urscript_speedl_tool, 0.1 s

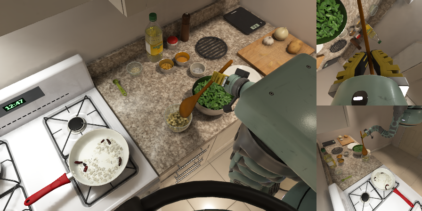R 208 656 549, -53 38 76, -77 -58 -25, 5. Camera 935, -2 84 55, 100 2 0

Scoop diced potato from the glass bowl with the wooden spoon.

speedl(in_tool([0.046, 0.068, 0.068, 0.04, 0.08, -0.61]), a=5)
rq_move(255)
